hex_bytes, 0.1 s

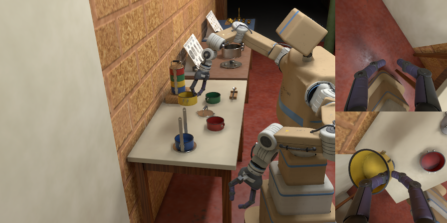R 90 719 1646, -35 93 -3, 80 32 50, 0, tips 0 -7 145, 0 6 146. L 184 862 952, -43 90 -2, -61 -27 74, 25, tips 0 21 145, 0 -20 146. Base. Camera 1722, -4 44 90, 100 9 0

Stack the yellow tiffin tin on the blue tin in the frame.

76D74082F800800800FFF800800800800800800800800800800800800CC7800800800800800800800800800
